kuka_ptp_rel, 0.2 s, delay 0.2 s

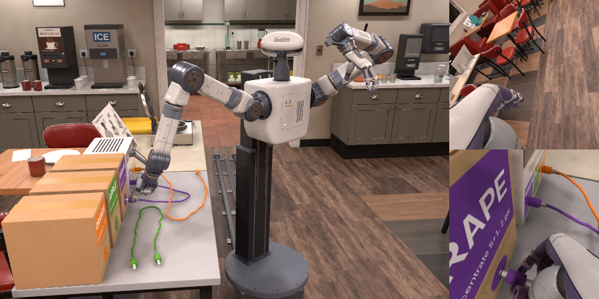R joints -4 121 -93 104 108 -29 -156, -65 -697 53, -9 -54 -84, -80 54 -26, 7, tips 17 31 124, 17 60 126, 6 45 63, -10 43 56, -22 41 51. L joints 134 30 -80 112 -79 100 -96, 396 51 473, 0 0 -100, -100 0 0, 96, tips 15 12 123, 21 -106 124, 4 -106 125, -13 -107 122, -28 -104 102. Torso joints 674. Base. Camera 1227 -1285 739, -73 59 -33, 63 78 0

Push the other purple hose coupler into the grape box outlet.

R: PTP_REL {A1 0.10, A2 0.12, A3 -0.10, A4 0.04, A5 0.09, A6 -0.02, A7 -0.17}
R: GRIP(0.0)
R: SET_thumb({thumb_x -0.2, thumb_y 1.2, thumb_z 0.0})
R: SET_index({index_x 0.7, index_y -1.1, index_z -1.0})
